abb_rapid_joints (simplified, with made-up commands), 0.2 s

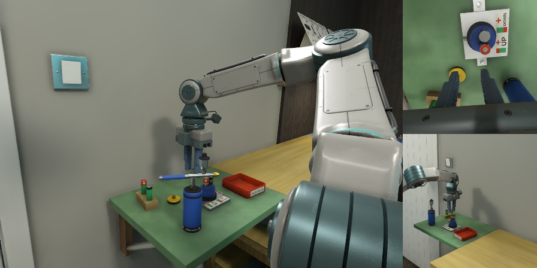R joints -116 -56 -100 105 -58 74 -70, 536 -114 928, 0 1 -100, -98 -21 0, 31. Torso joints 473. Base. Camera -28 217 1174, 82 -52 -21, -53 -85 3
MoveAbsJ [-115.5,-56.2,-99.8,104.6,-58.0,73.9,-69.6], v10, fine, tool0;
g_MoveTo 31.1;
Set_torso [473.1];
Set_base [0.0,0.0,0.0];

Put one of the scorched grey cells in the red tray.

MoveAbsJ [-111.1,-57.2,-100.4,106.7,-59.5,72.7,-72.2], v200, fine, tool0;
